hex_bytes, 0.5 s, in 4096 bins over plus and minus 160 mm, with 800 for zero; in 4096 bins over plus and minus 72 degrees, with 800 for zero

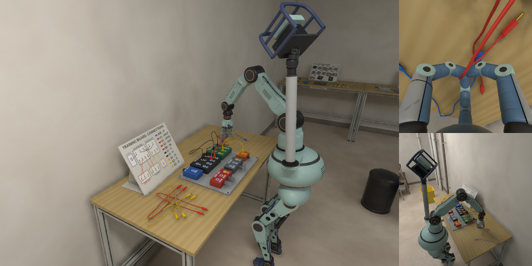R 210 794 1801, 0 100 1, -91 0 42, 0, tips 0 -6 132, 6 3 133, -6 3 132. Base. Camera 1661, 0 39 92, 100 0 0

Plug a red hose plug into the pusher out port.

7CC8128B5800800800FFF800800800800800800800800800800800800
